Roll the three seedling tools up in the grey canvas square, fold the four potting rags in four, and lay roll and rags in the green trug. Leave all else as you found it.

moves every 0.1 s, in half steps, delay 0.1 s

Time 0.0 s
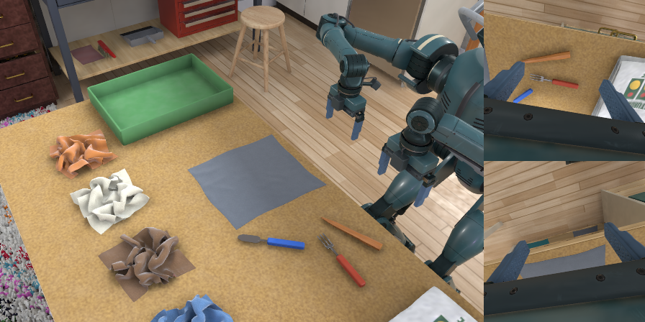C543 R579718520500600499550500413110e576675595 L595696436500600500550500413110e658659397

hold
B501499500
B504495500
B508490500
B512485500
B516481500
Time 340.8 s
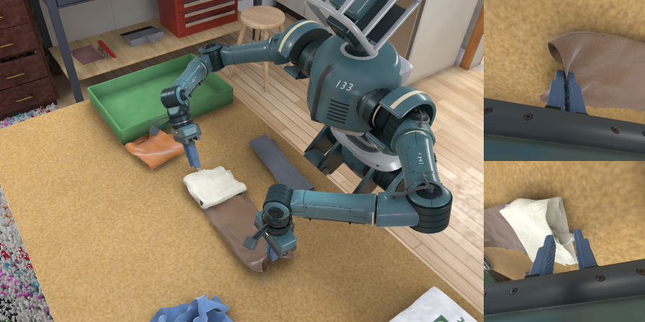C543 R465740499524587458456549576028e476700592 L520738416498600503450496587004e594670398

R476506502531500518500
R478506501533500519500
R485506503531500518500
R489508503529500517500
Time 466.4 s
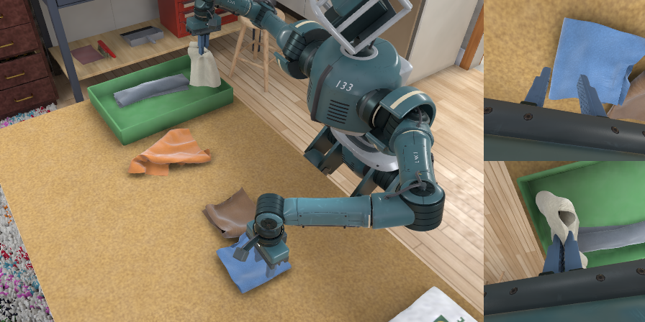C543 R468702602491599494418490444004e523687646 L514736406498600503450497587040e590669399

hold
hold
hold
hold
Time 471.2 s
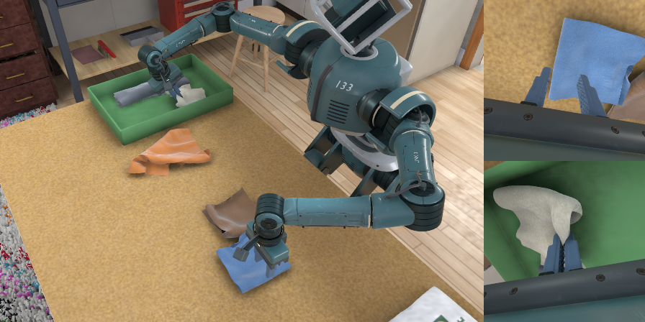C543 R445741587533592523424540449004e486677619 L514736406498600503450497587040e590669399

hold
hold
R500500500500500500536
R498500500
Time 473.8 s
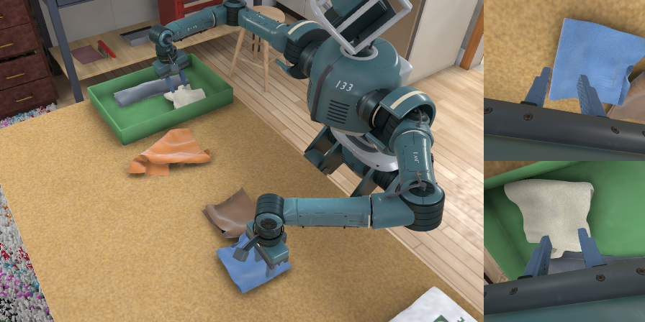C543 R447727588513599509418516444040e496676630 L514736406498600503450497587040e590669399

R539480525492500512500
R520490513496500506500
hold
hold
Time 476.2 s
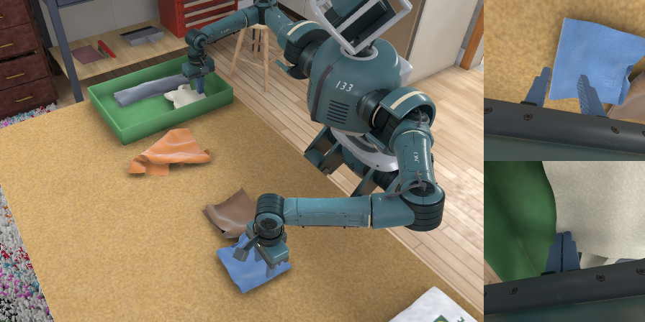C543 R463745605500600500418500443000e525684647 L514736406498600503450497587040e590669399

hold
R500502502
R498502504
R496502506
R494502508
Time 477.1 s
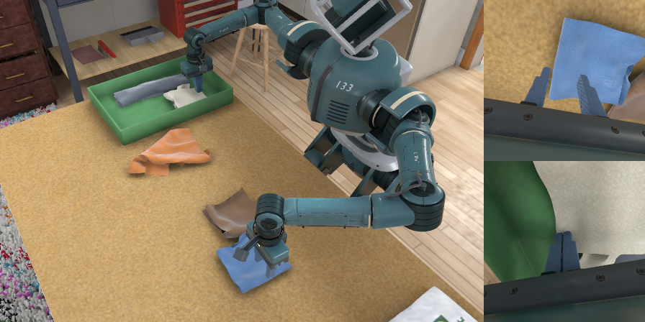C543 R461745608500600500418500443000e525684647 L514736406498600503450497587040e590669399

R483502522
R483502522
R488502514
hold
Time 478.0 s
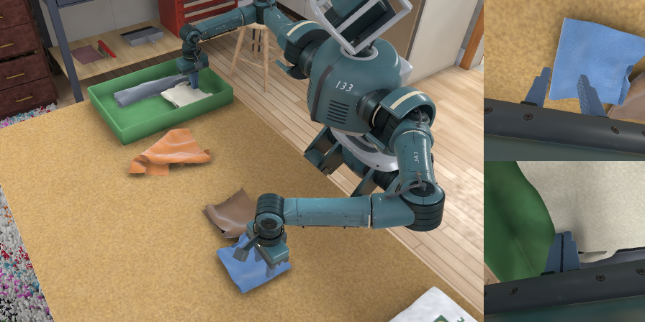C543 R458743612500600500418500443010e524683647 L514736406498600503450497587040e590669399

R500470500500500500536e502508500
R500468496
R498468490
R494464484
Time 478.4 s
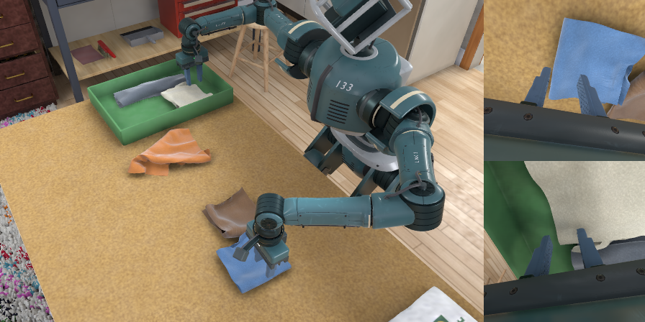C543 R457736611500600500418500443046e524684646 L514736406498600503450497587040e590669399

R493460478
R493458470
R491456464
R491452460
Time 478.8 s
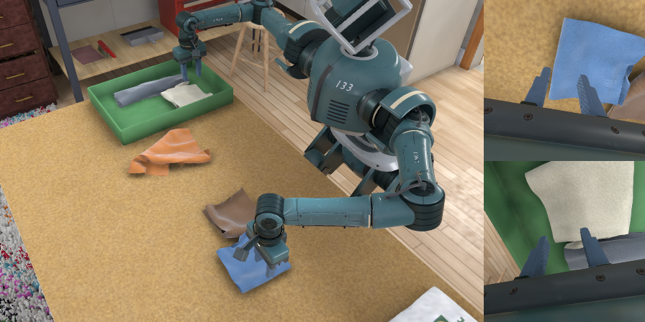C543 R456728606500600500418500443046e520683645 L514736406498600503450497587040e590669399

R491454460
R493472474
R496490490
hold
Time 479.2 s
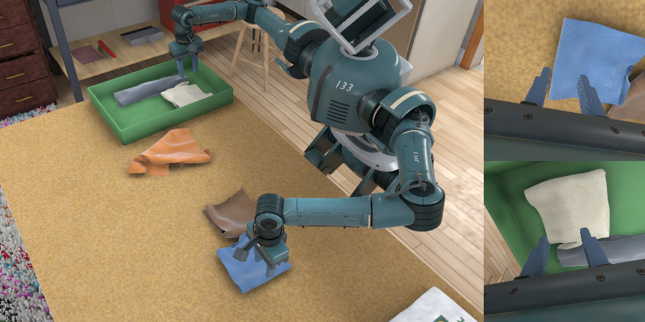C543 R454721599500600500417500444046e514681643 L514736406498600503450497587040e590669399

hold
R507492462 L500494494500490500506
R514484424500502500500 L500490490498480500500
R517482408 L500488488498478498500
R515484408 L500488488500478498500
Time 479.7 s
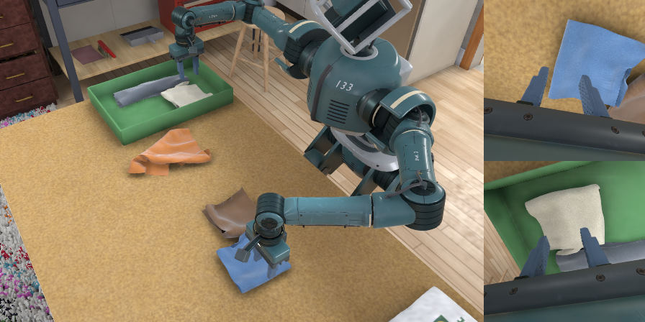C543 R456718588500600500417500444046e508679639 L515734405498600502442497582046e590668399

R515488408 L500488488500476500500
R517488408500502500500 L500490488498476498500
R517490408e449476455 L498490490498478498500
R515492410 L498492492498478498500
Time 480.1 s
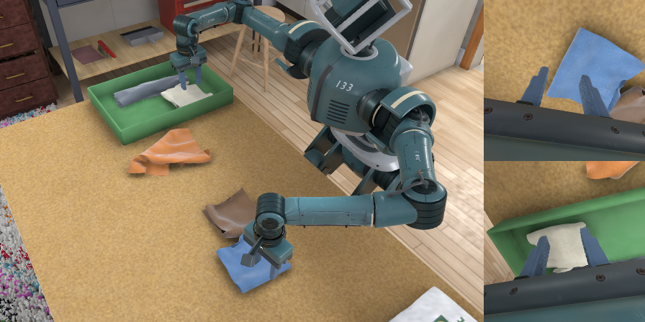C543 R460716568500600501417501445046e496675630 L514732402499600501429499570046e590667399

R515494408 L498492492498476498500
R515498408498502500500 L496494490498476500500
R515500408 L496494492500476500500
R515500406500502500500e454476427 L496494494500476500500
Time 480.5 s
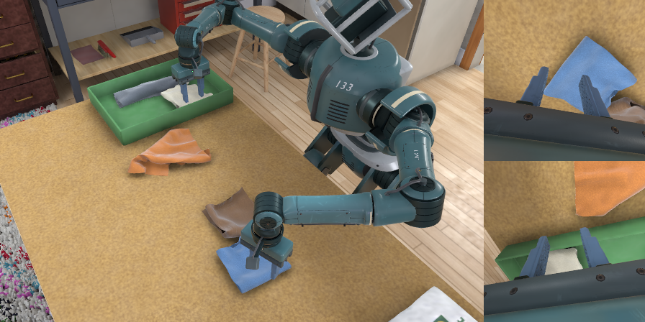C543 R463715548500600500416500446046e485670617 L514730401500600500417500556046e589667399

R515502406 L496494494500476498500
R515504404 L494496492500474498500
R513508404500502498500 L494496492500474500500
R513508402 L494496494500474500500
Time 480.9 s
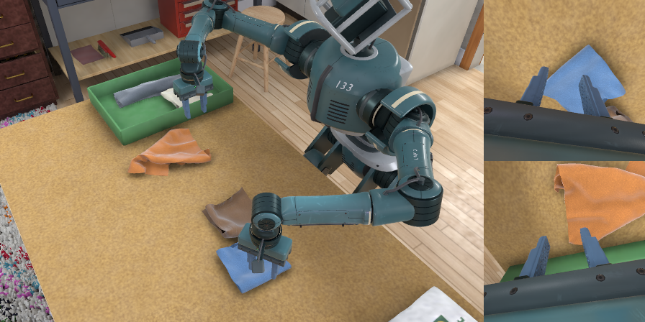C543 R466715530500600501416501446046e478667604 L513729399501600500409501542046e588666400

R515510402 L494496494500474500500e492490504
R515512404500500500500 L494496494500474498500
R515512406e489494404 L494496494498474498500
R515512406500502500500e497490410 L494498494498474500500
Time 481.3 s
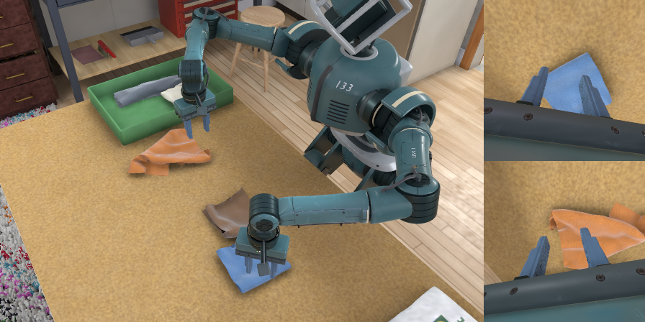C543 R470717509502600501415502447046e473666583 L512728398501600500403501523046e586665400

R515512408e501500410 L492498494500474500500
R515514412500502498500e507504412 L492498494500474500500
R516514414e510506416 L492500496500474500500
R516514418 L494500496500474500500
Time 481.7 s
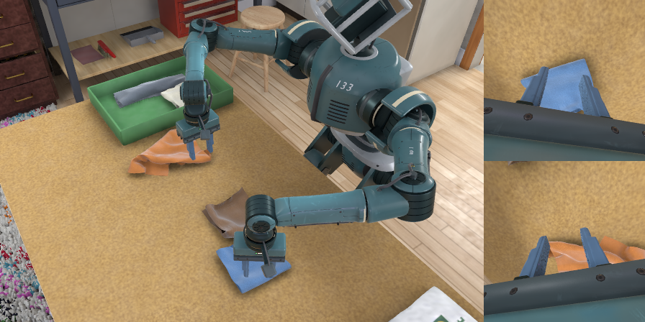C543 R473720489503600502415504448046e473665563 L510728397501600500400501503046e585664401

R518514422 L494498496500472498500
R516518426500502500500 L494500496500472498500
R516520428 L492500498500472498500
R518522430 L492502498500472500500
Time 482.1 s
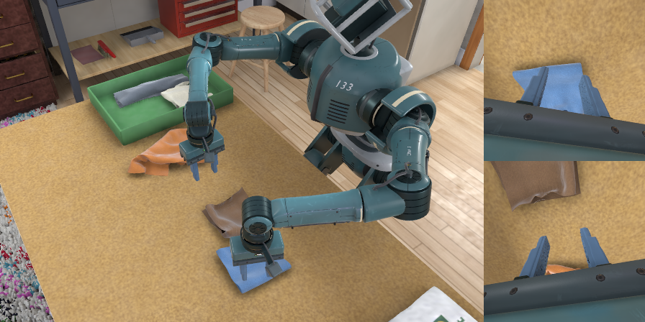C543 R477724469504600503414504449046e478668541 L509728396502600500402502480046e582664402

R516522432500500500500 L494502498500472500500
R518524434500502498500 L494500496500472498500
R518526436 L492502498500472498500
R516524442 L492502500500474500500
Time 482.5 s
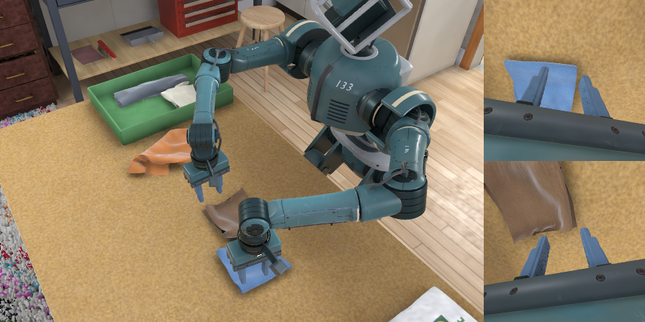C543 R481729455505600503414506450046e487673526 L507728395503600501409503459046e580664402

R511516464 L496500498500484500500
hold
hold
L500500500500500500500
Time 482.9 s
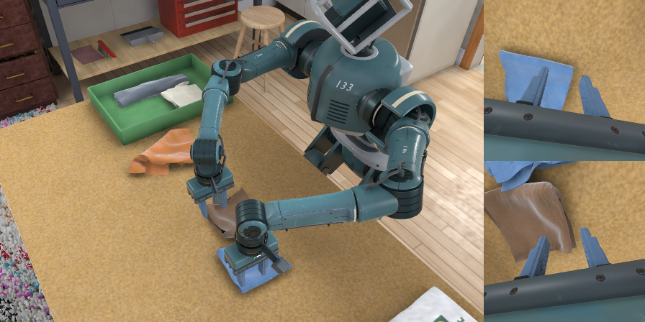C543 R483732448505600503414505450046e491674522 L506728395503600501413503450046e580664403

R502502500
R510512498
R516524498
R516534500
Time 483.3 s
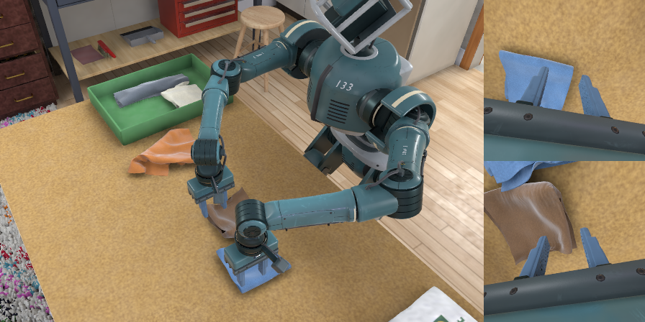C543 R484734448505600503414505450046e490675522 L506728395503600501413503450046e579664403

R512538500
R506544500
R502546500
R500534500
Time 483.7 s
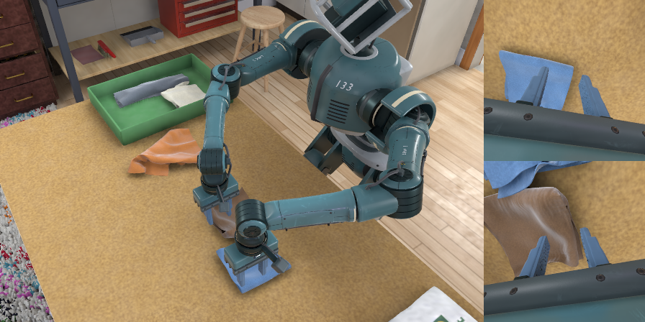C543 R487743449505600503414505450046e490680522 L506728395503600501413503450046e580664403

R500520500
R500512500
R500508500
hold
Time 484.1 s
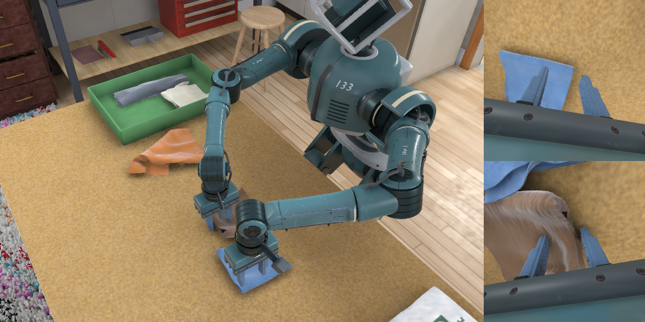C543 R487747448505600503414505450046e491682521 L506728395503600501413503450046e580664403

hold
R500502502500500500497
hold
R500502502500500500497
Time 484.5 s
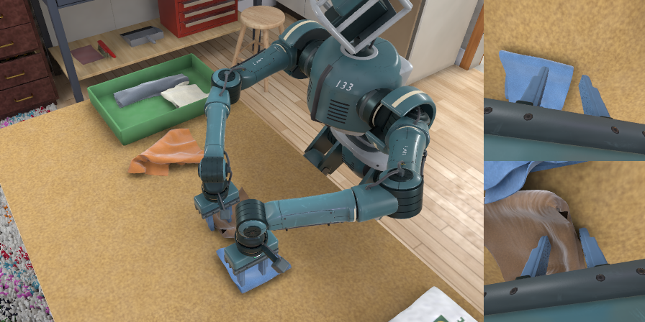C543 R487747449505600503414505450043e490682522 L506728395503600501413503450046e580664403

hold
R502502500500500500497
R502502502
R502502502500500500497
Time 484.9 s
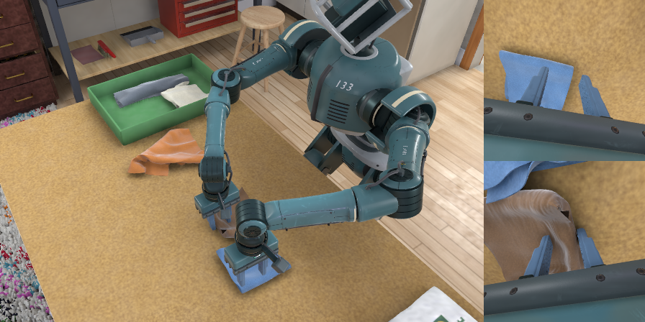C543 R487747449505600503414506450037e490682522 L506728395503600501413503450046e580664403

hold
R502502500500500502497
hold
R502504502500502500497
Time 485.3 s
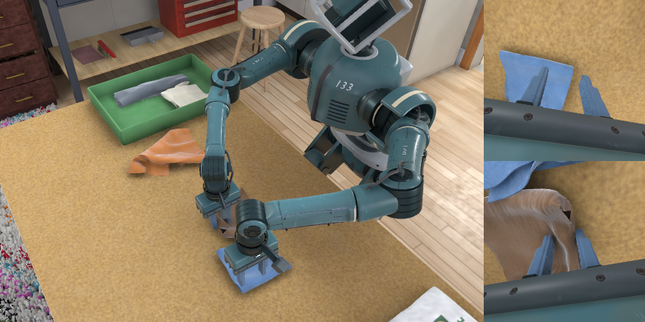C543 R488747449504600503414505450032e490682522 L506728395503600501413503450046e580664403

hold
R502504502500500500497
hold
R502504500500500500497
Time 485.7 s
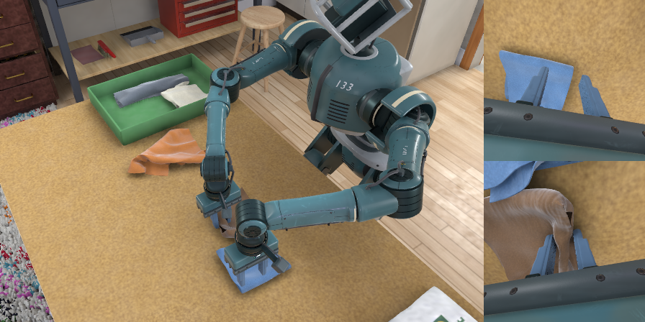C543 R488747449505600503413505450026e490682522 L506728395503600501413503450046e580664403

R502504502
R502504502500500500497
R502504502
R504504502500500500497
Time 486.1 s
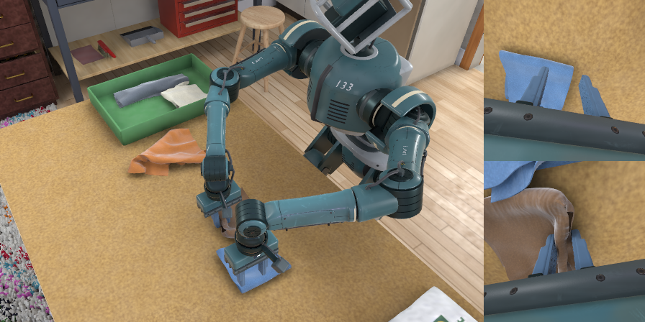C543 R488747450505600502413505450022e489682523 L506728395503600501413503450046e579664403

hold
R504504502500500500497
R504504502
R504504502502500500497
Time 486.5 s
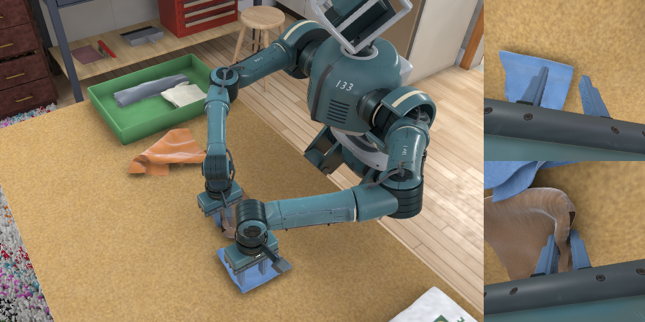C543 R489747450504600502413505450018e489681523 L506728395503600501413503450046e579664403

R504504502
R504506502500500498497
hold
hold
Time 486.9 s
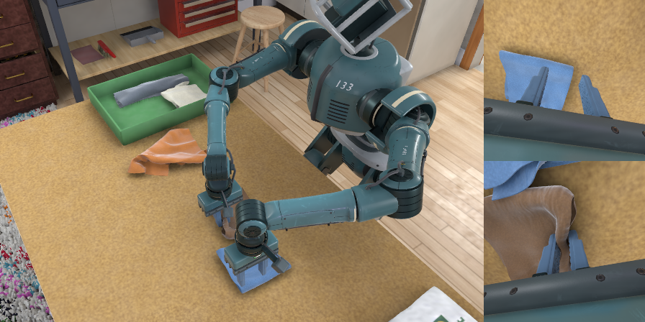C543 R489747450505600502413505451015e489681523 L506728395503600501413503450046e580664403

hold
R504504502502498500494
hold
R504506500502500500495
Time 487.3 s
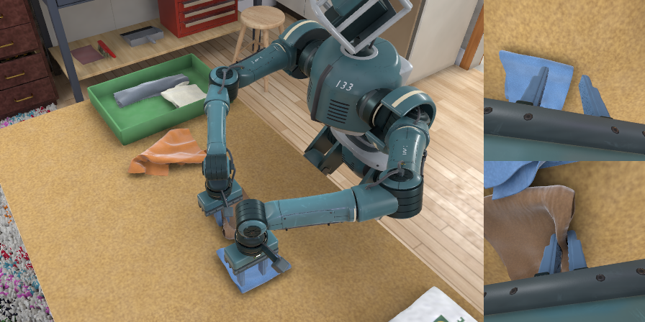C543 R489746450504600502414505450011e489681523 L506728395503600501413503450046e580664403

hold
R502506502
hold
R504506500500500498497
R504506500500500498497
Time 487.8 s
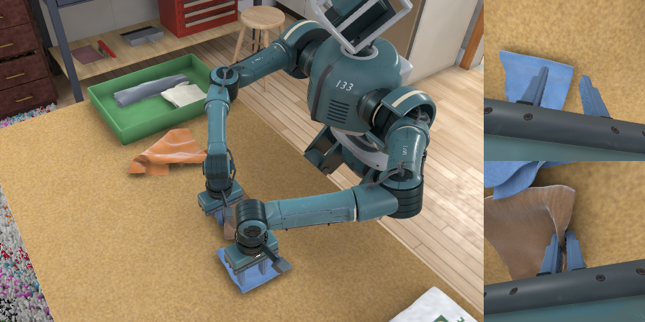C543 R489746450504600503413505450007e489681523 L506728395503600501413503450046e580664403

R502506500
hold
R502506500500500500497
hold
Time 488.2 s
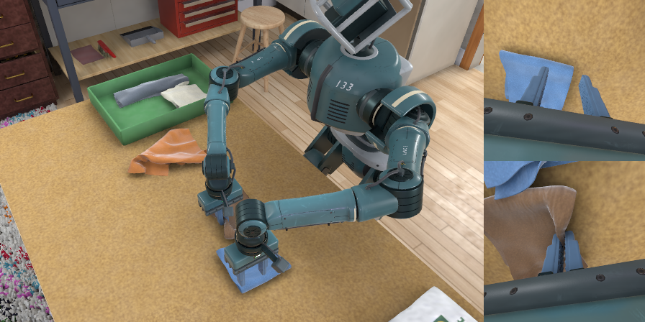C543 R489746450505600503413505450005e489681523 L506728395503600501413503450046e580664403

hold
R498506502
R494498506
R490488510
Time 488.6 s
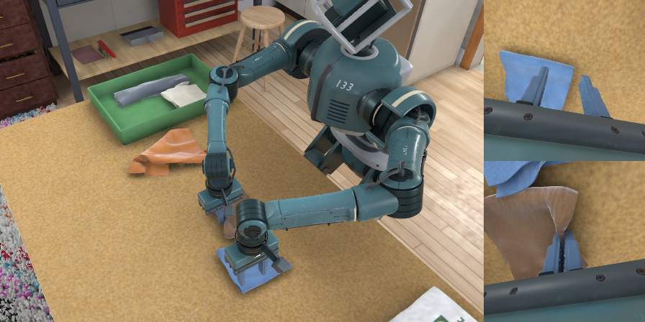C543 R489745451505600503413506450003e488680524 L506728395503600501413503450046e580664403

R488480514
R489470520
R491462524
R493452528
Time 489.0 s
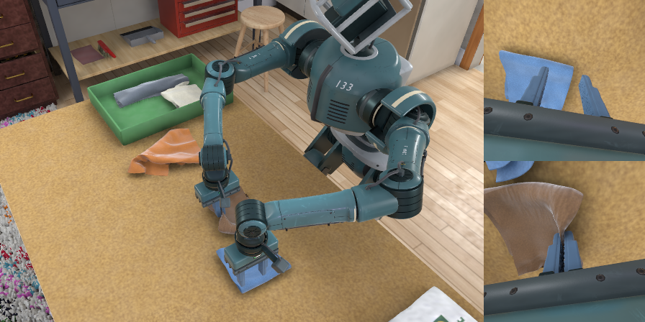C543 R486739455504600502413505451003e485677529 L506728395503600502413503450046e580664403

R495446530
R497458524
R500482512
hold
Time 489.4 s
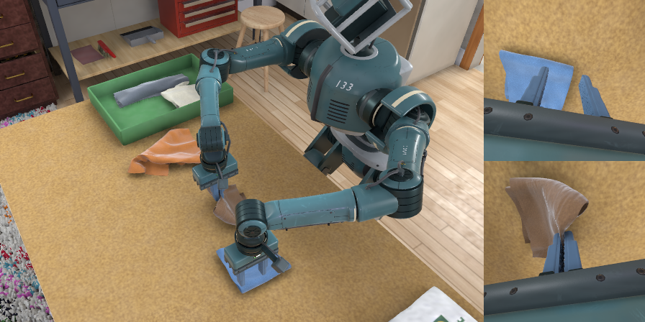C543 R486731460504600502413505450003e482672533 L506728395503600501413503450046e580664403

hold
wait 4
R500502498
hold
R500500500
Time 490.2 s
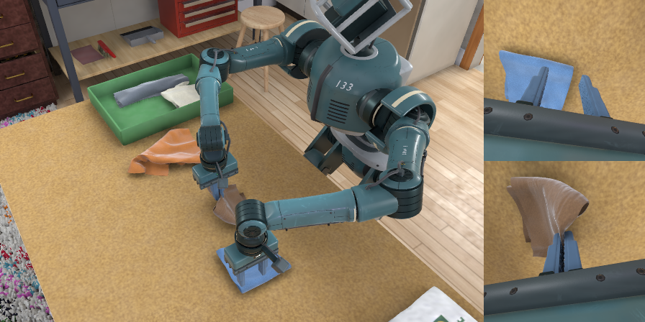C543 R486731459505600503413505450003e482672533 L506728395503600501413503450046e580664403

hold
R500492502
R504470510
R507446520
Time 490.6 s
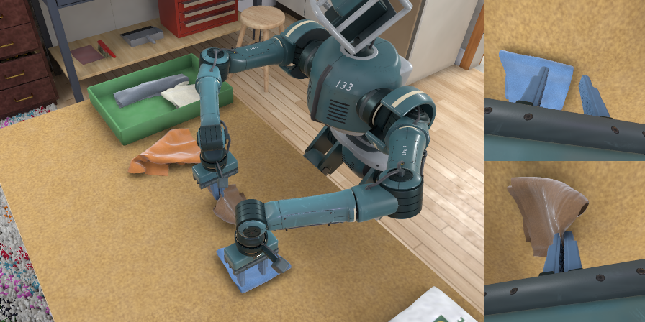C543 R486728460504600503413505451003e482671534 L506728395503600502413503450046e580664403

R507436526
R505438530
R505444532
R503448534
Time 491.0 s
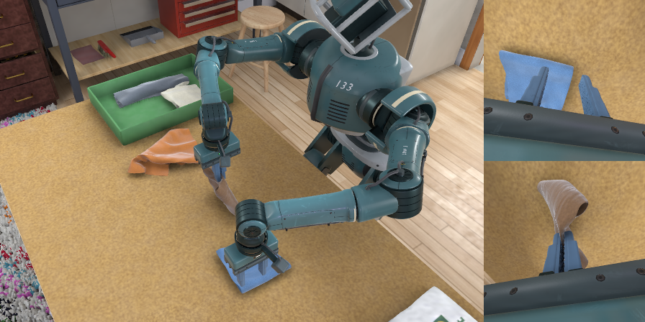C543 R487717466504600502413505450003e480665539 L506728395503600502413503450046e580664403

R499448538500498500500e493466538
R495448542500498502500
R491448548500498502500
R488450554498498502500
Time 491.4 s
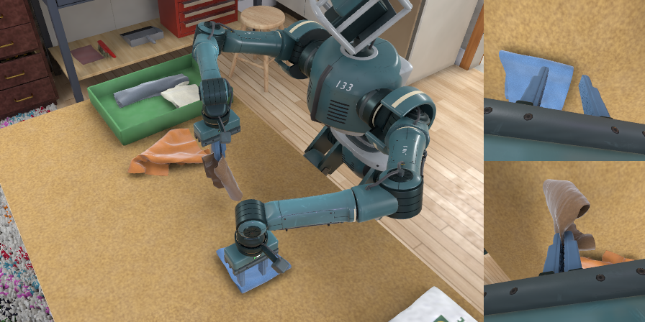C543 R486704476503600502414504449003e478657550 L506728395503600502413503450046e580664403

R486454558498500502500
R486460560500500504500
R484472562500498504500
R484482566
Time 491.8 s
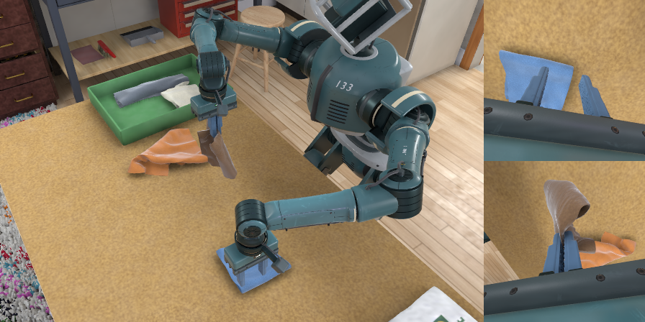C543 R483695489500600500414500449003e476654563 L506728395503600502413503450046e580664403

R484492570498498502500
R482496574
R480498577500500502500
R480498581500500502500
